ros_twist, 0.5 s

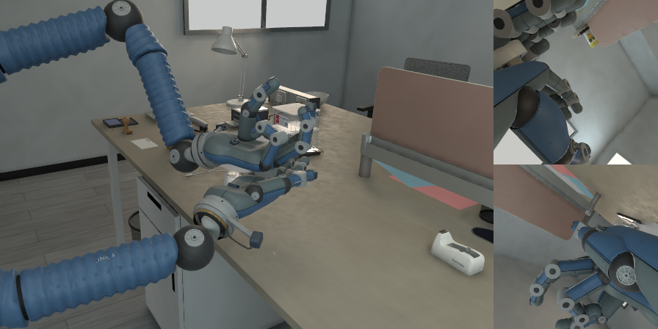R 833 333 352, 17 48 86, 26 82 -51, 46, tips 92 165 119, 46 229 155, 7 246 161, -30 232 154. L 851 330 413, 46 -19 87, -83 27 49, 64, tips 26 -30 198, 42 -120 200, 11 -119 199, -18 -65 107. Camera 968 -557 625, -21 91 -37, 97 23 2

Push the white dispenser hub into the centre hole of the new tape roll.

right_twist: {linear: {x: 0.003, y: 0.008, z: 0.003}, angular: {x: 0.08, y: -0.03, z: -0.03}}
right_gripper: {position: 0.044}
right_thumb: {thumb_x: 0.000, thumb_y: 0.000, thumb_z: 0.000}
right_index: {index_x: 0.000, index_y: 0.000, index_z: 0.000}
right_middle: {middle_x: 0.001, middle_y: 0.004, middle_z: -0.002}
right_ring: {ring_x: -0.003, ring_y: 0.001, ring_z: 0.001}
left_twist: {linear: {x: -0.004, y: -0.015, z: -0.002}, angular: {x: -0.15, y: 0.04, z: 0.05}}
left_gripper: {position: 0.064}
left_thumb: {thumb_x: 0.000, thumb_y: 0.000, thumb_z: 0.000}
left_index: {index_x: 0.000, index_y: 0.000, index_z: 0.000}
left_middle: {middle_x: 0.000, middle_y: 0.000, middle_z: 0.000}
left_ring: {ring_x: 0.000, ring_y: 0.000, ring_z: 0.000}
